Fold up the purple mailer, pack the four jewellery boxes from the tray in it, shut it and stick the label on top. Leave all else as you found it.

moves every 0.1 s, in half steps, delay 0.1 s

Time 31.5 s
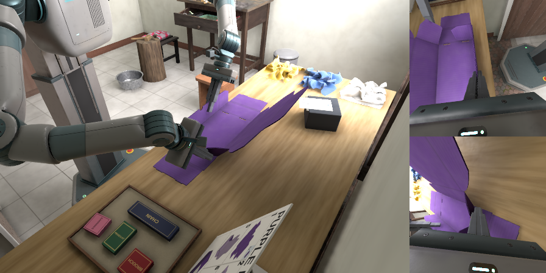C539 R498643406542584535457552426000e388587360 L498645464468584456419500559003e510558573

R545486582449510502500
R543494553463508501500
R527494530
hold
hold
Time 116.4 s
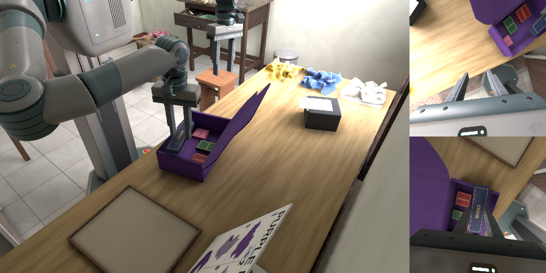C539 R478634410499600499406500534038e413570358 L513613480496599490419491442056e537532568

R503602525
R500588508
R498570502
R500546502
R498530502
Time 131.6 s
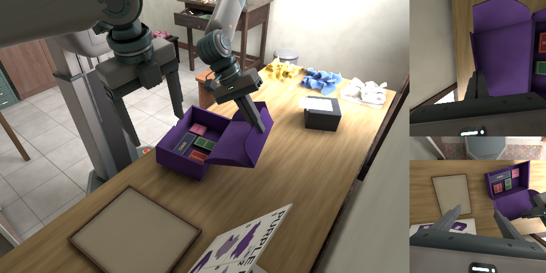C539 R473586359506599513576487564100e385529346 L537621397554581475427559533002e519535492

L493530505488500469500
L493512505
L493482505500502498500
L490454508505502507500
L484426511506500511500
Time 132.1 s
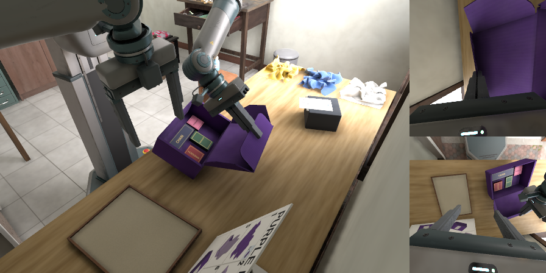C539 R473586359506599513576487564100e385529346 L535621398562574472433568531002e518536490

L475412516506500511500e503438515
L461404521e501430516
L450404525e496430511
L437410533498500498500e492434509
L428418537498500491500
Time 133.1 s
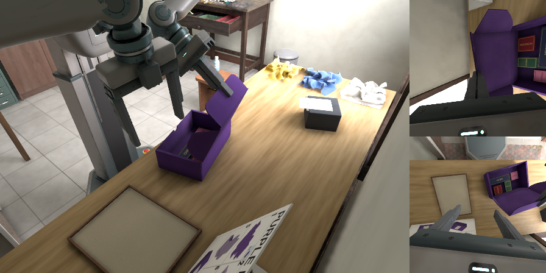C539 R473586359506599513576487564100e385530346 L511594409567567468440575528014e514514491

L470492517497500493500
hold
L490492508
L461464521
L430434534
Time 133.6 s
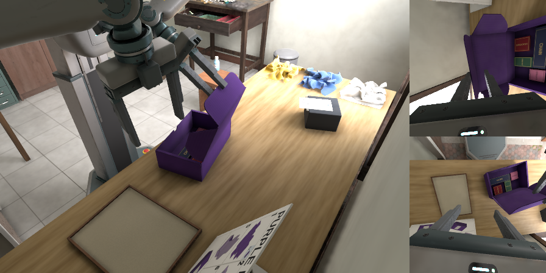C539 R474586359505599513576487564100e385530346 L507592411569564467442577527040e512512489

L433436532
L455458522
hold
hold
hold
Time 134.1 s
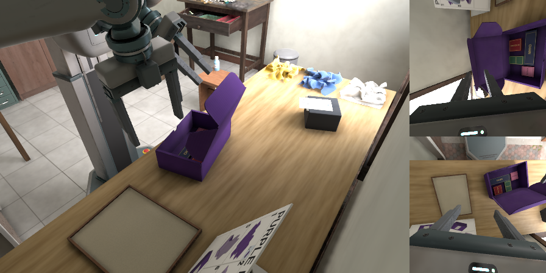C539 R473586359506599513576487564100e385530346 L498585415569564467442577527040e509507489

L499498504
R499498506 L499496506500498502500
R506498511503500496500 L504496511494488509500
R515500517503500493500 L513494517488474520506
R528502526506500489500 L524494525479460533500e536516537
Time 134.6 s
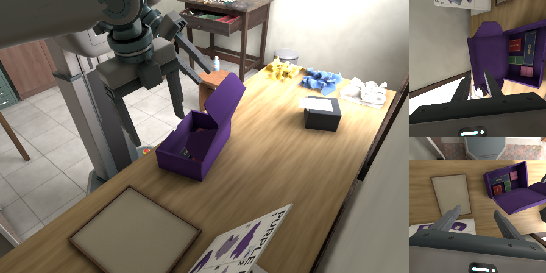C539 R474586360507599514576486564100e385530346 L499584416568566469437575522046e510507490

R536504533509500485506 L530494532473448544509
R540504538511500484500 L532492535468442549500
R541504540512500482504 L532490537466438552510
R541504540512500482500e508514500 L532492535466436552500
R541504538512500482504e510514500 L532492535467436555510
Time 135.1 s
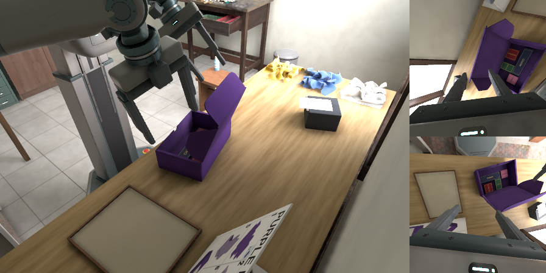C539 R482587366517596520573474563110e386533346 L505583422554581478416550480065e521513502

R541504538512500482500e510516500 L530498532467436555500
R541504538512498482504e512520500 L532504533467436555509
R541506538509498483500e510520502 L531512530467436553500
R540510538509500483504e512520502 L531514530467436553510e544564588
R538512538509500485500 L531516528466438552500
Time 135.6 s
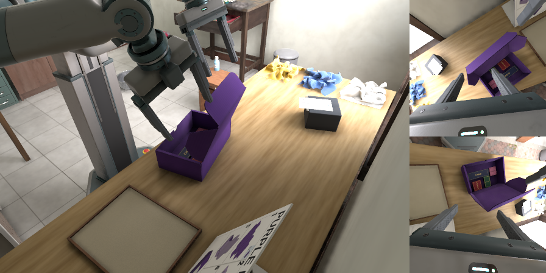C539 R491589374529592528569460560122e387536346 L512585428528593476426505432094e530523518

R536510535509500485504 L531514528466438552509
R532516533506500489500 L531516528467438553500
R529522530506500491500 L532514526467436553510
R527526528505500493500 L532514524467436553500
R526530525503500493500 L533516521467438553509
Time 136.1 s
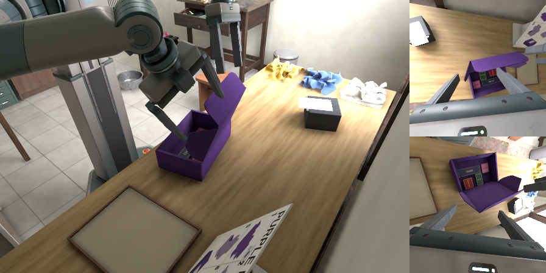C539 R497593379534588532566453559126e389540346 L518588432509593464462470412113e537536537

R524534525 L529532510471446545500
R520536522 L523548494477458536506e503568547
R515536519 L514566478483472523500
R511532516 L506570469491484513500
R504524521500508498500 L490558468495486505500
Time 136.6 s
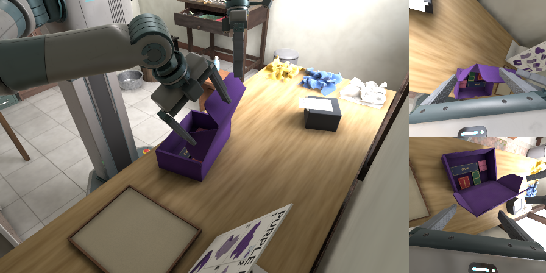C539 R501600383536587533565451558126e392543347 L522597431499588452497452412128e538549546

R496518532503514496478 L475538473494484501476
R478508539508512491500 L458516488488486500500
R461502543513504484474 L440506503480494500469
R444500546518492481500 L430502515474506499500
R436504547518484479493 L423506522471518501493
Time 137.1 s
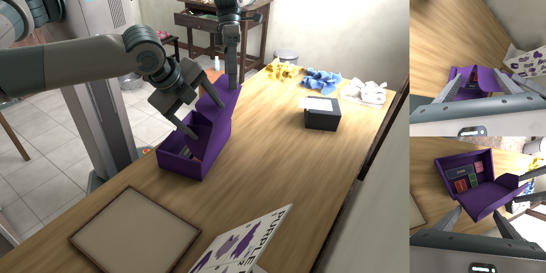C539 R497602390544583536564444552095e385547345 L515602428502583444502444417096e537556547

R428512547520472481500 L419512527473530501500e494544562
R426520545518462483496 L417522529477538502495
R425530543515454487500 L419532531481546503500
R427538539512448492500 L423540532487552504500
R432544536507446495500 L431546532491554502500
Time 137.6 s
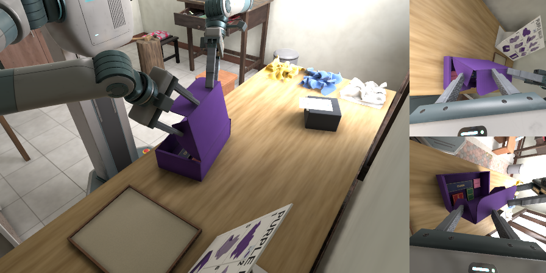C539 R481608399539573557541431560085e372555345 L497608434482573433481431430084e536565559

R439548531504446499500 L439548531498554502500
R448550527500450500500e526524505 L450552527502550500500
R459548521497454504497e536518505 L461548521504546499504
R475534514495468503509 L475536514504532499500
R486520508 L486520508504518499496
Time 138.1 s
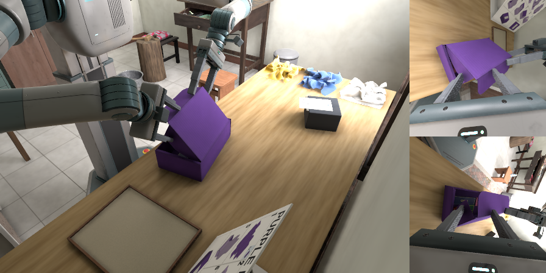C539 R473616403521572566522431569084e375559345 L489616438464573441461431439088e535568560

hold
hold
hold
hold
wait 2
R501486496
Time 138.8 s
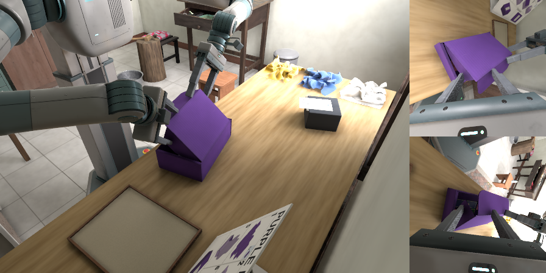C539 R472617403518573565520432571084e376559346 L488617438462573443459432439085e535568559

R504476489498500500516
R516478481489506504500
R532492473478512508500
R547508466462518515500
R557518458452522519500
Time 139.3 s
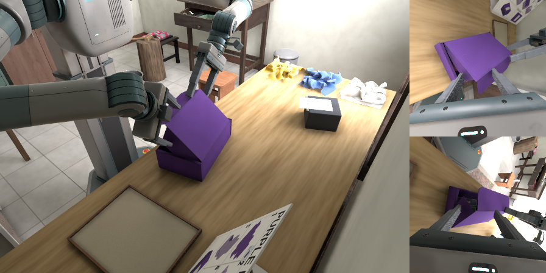C539 R475615399519578560524438574100e380556345 L488617438462573443459432439085e535568559

R552526461450520519500
R539532469454516516500 L500496502
R516532483468510510500 L501486506
R497528495 L500472510502500498515
R489518502 L500464512514496492500
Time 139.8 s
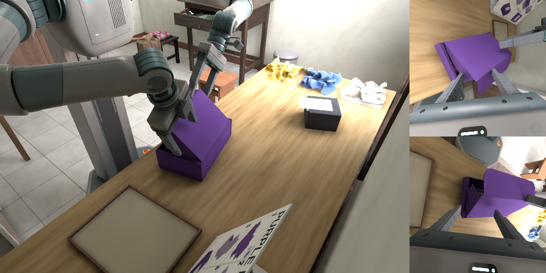C539 R483621393514593533539464585100e392551347 L489616439462573443459432439085e535567559

L495464513530492483500
R493504503 L493460515548488475500e517392399
Re504498501 L490456519560484465500
L486454520565480459500
L475456514563480457503
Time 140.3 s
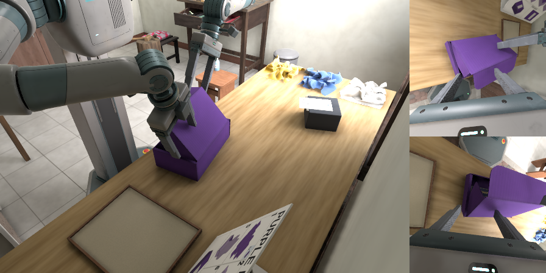C539 R482622393514594531540466585100e392551347 L488609441477590462456456422100e538547541

L450470495551482457500
L424488471537488456508
L402510451522492457500
L398524438511496461508
L416536439506498471500
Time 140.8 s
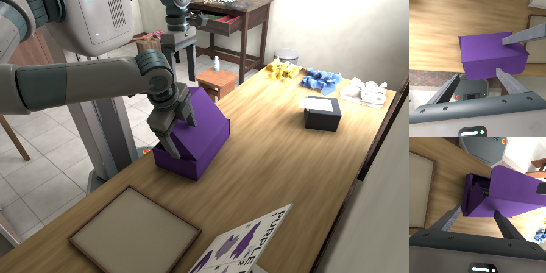C539 R482622393514594531540466585100e392551347 L476606437507599490458494410119e525531503

L443546448502500480500
L474550465500500488500
R499500506 L498552479
L510548488
L516540491
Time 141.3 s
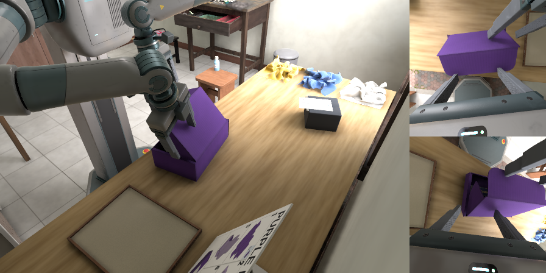C539 R482623393514594531539466585100e392551347 L467615428519598492458501409119e517535489

R498500502 L520534492
R496502501 L522532492e507518507
R495504505 L522532492
R493508507 L522534494
R490510508 L520534494
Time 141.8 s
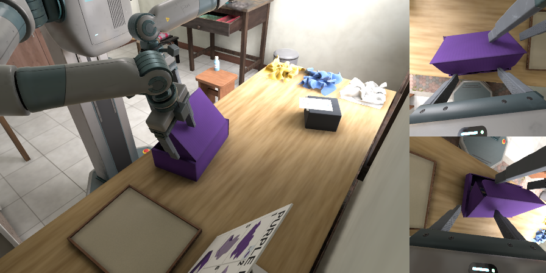C539 R481623393514594531540466585100e391551347 L471622426519598491457500410119e518539490

R489512506500500500500 L517530495
R491510506 L513520496
hold
hold
hold
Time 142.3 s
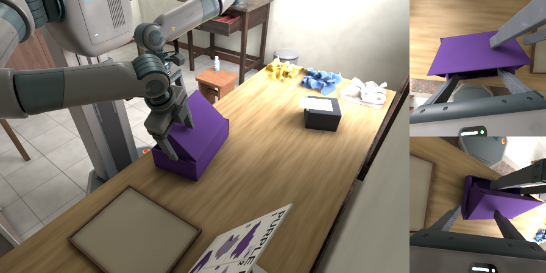C539 R480625394515594532540465585100e390552347 L474627425519598491457500410119e518542490

hold
R491510506498504500500 L489508506500502500500
R484520511498506500500 L480516508500506500500
R481526513498506502500 L478524508
R484524511 L484526507
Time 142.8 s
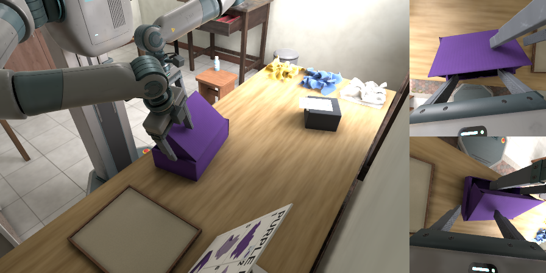C539 R479627395516594531542465584100e388553346 L472629426518598491455500411119e518544490

R488522510 L491528506
R490522508 L493530507
R493520507 L495522505
R493518507 L495512505
R493518505 L488500508
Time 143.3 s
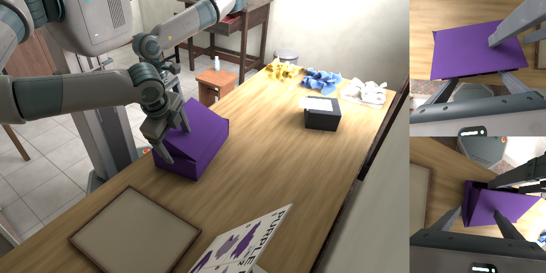C539 R476631396515594531543465584100e387555346 L470634426518598491455500411119e517547489

R493520505 L481490513
R493524505 L481474517
R493526505 L484460517e502470500
R495528505 L496446522498500502500
R495530503 L505440527499500504500
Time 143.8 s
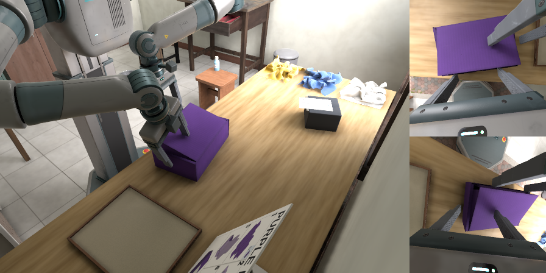C539 R475635397515594531543465584101e387557347 L467631429518598491455500411119e517544489

R497530504 L523444531498500508500
R500526502 L538456534500502510486
R500518502 L557470533499502514500
R500508502 L567480533499502516485
R500488502 L575486535499500518500
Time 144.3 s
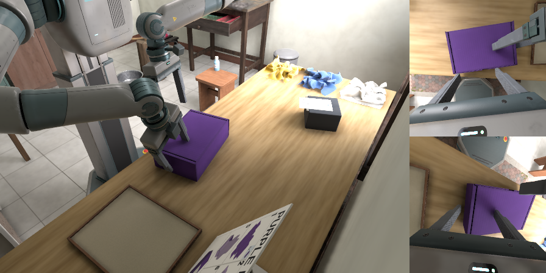C539 R475640397515594531542465584100e387559347 L473622434512599490454497411092e525540502

R500470498 L579488533496500520485
R507442483491500502500e513462496 L581490534496500520500
R515422464486500508475 L579490533496500520484e538510601
R520410451480500510500 L571490532497500518500e529506585
R520410449480500510500 L558492525497502514500
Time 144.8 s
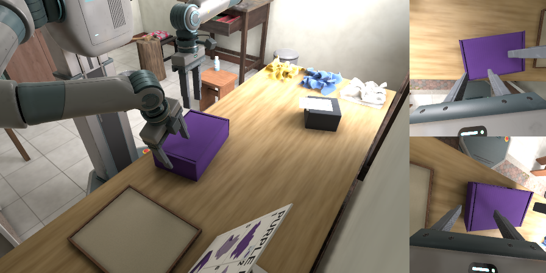C539 R476632393513595527543470585075e389552346 L489620440499599488455489411059e534542522

R513434462484500507500 L539496518
R506460479 L520498510499500504500
R502484492 L505498505
R500492498498500502475 L499498504500500500491
L500498502500500500500
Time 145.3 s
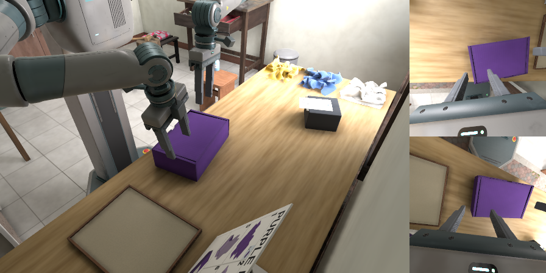C539 R479622387510598519544479587075e392547347 L496619443494599487455486412059e535542528

hold
hold
hold
hold
R505498507 L530500512506514491500
R512496512498500500500 L569502521510528481500
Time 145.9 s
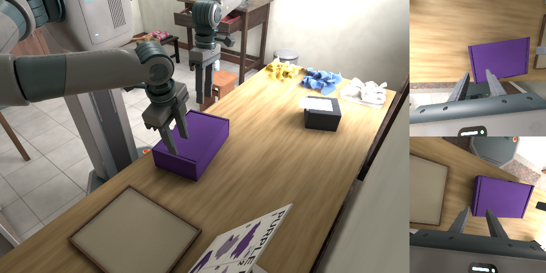C539 R479622387509598519544479587050e393547347 L496619443494599488455486412050e535542528

R519492518498500502500 L616502534516546468500
R526490523496500501496 L651504543522558459497
R530488526496500501500 L670502547525568454507e502464513
R530488526496500501500 L678502548526572450500e501464515
R530488526495500503500 L682500547526572450500e502468521
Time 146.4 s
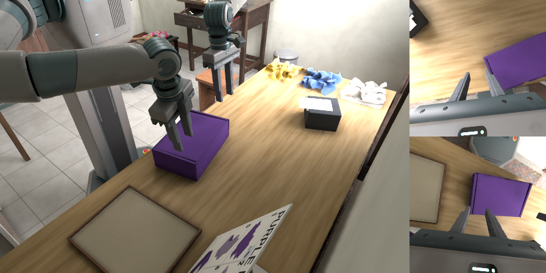C539 R483620390508598517544481588046e399546349 L521621449514599498427509433047e536536530

R530488526495500503494 L683504545526572448496e503472527
R531488528493500503500 L681512543526572450500
R532488526 L680522541526572450500
R531488528496500501500 L676530540526570450500
R530488526496500501495 L670534537526568450497e507520538
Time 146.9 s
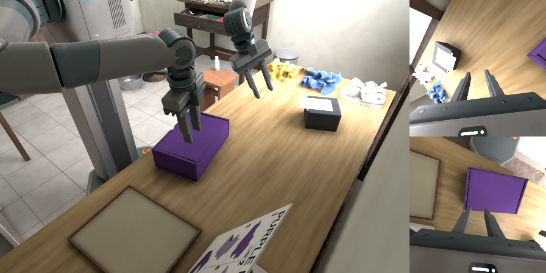C539 R489618395506599514545485588040e408545352 L557623457546589500413545478043e537533537

R526490523496500501500 L650534533523562455500e506518534
R521492518496500501500 L623528526519552463500
R512494512 L580516517511536476500
hold
L514500503
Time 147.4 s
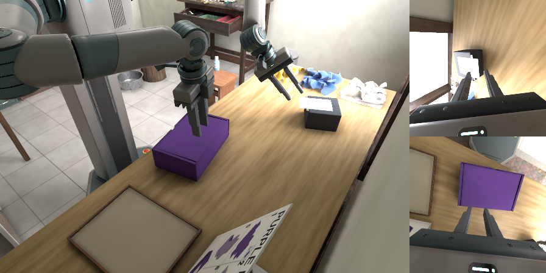C539 R494617399505599511545488588035e414543354 L583629463565575490427566516040e538536543

L502498500501502496500
hold
hold
R500498502 L500500502500500500500
hold
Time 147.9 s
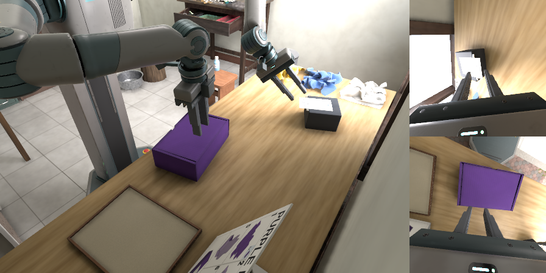C539 R494617399505599511545488588035e414543354 L584629462566574490428567517040e538536543

L498498502
hold
hold
R498498500
L498498498
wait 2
R498500500
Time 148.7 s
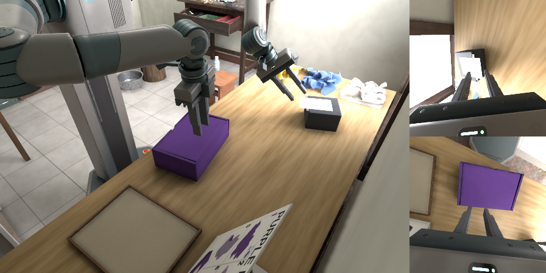C539 R494617399505599511545488588035e414543354 L584629462566574490428567517040e538536543

hold
hold
R498498502 L503508494
L509520485
L519530485
L525534488
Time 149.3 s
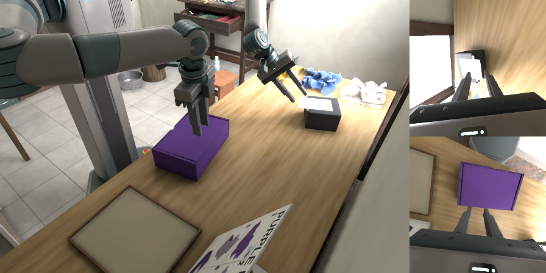C539 R494617399505599511545488588035e414543354 L585632461566574490428567517040e538538541

L526530493
L521524496
L512510500
L504494501
hold
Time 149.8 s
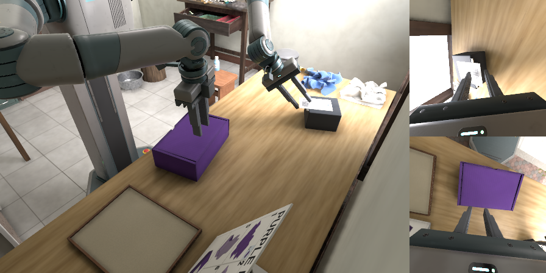C539 R494617399505599511545488588035e414543354 L589636459566574490428567517040e537542539

hold
hold
L498496502500500500460
hold
hold
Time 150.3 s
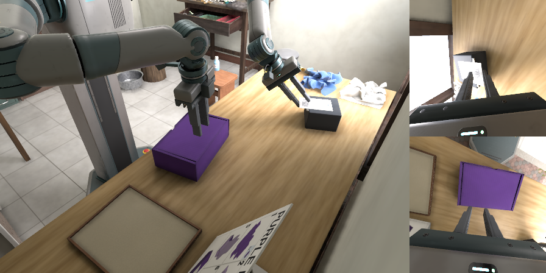C539 R494617399505599511545488588035e414543354 L588635460566574490428567517009e537541539

hold
hold
L497518504
L495508503
L500492502
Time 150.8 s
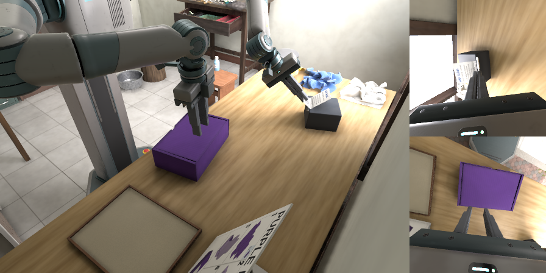C539 R494617399505599511545488588035e414544354 L589632459568572489430569516000e537540540

L500478502e498474498
L506454501
L513428498
L519412496
L527410495
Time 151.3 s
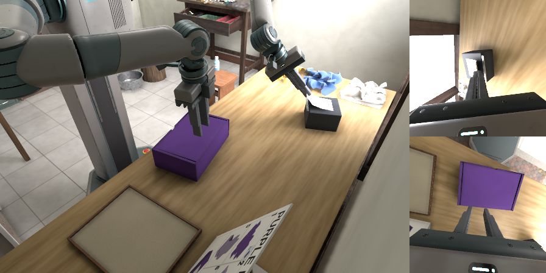C539 R494617399505599511545488588035e414543354 L591623459566574490428567517000e537533541

L530416493
L530424493
L519446496
Le497484493
hold
